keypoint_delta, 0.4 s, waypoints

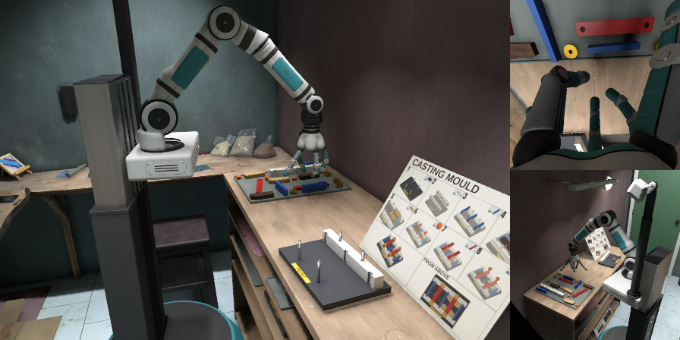R 193 474 1335, -1 100 0, 75 0 -66, 38, tips 0 -27 147, 113 -36 129, 16 22 147, -16 22 147, -110 -35 132. Base. Camera 584, -1 33 94, 100 3 0

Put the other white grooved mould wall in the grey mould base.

R485513646517500520485500485t500500500i500500500m500500500r501499499l497499497 B500500500
